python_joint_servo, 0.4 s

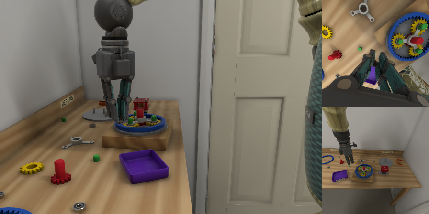R joints 151 -4 27 111 -15 -42 85, 640 28 114, 1 -1 -100, -75 -67 0, 13. Torso joints 493. Camera 392 642 295, 21 -94 -25, -98 -22 0
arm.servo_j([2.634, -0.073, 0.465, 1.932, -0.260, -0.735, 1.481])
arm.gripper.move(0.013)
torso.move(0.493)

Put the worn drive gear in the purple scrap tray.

arm.servo_j([2.675, -0.124, 0.595, 2.028, -0.271, -0.675, 1.484])
arm.gripper.move(0.000)
